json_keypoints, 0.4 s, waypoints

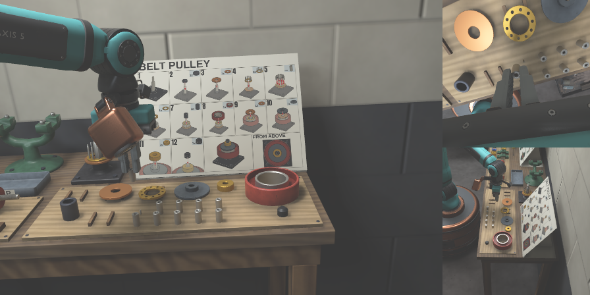R 626 7 99, 0 -1 -100, 59 -81 1, 12. Camera 195 -633 418, 69 63 -36, 66 -75 -5
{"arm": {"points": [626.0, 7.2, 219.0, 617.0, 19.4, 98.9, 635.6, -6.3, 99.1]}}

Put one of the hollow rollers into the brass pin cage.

{"arm": {"points": [679.8, 150.9, 270.0, 673.6, 158.9, 150.0, 685.4, 142.4, 150.0]}}
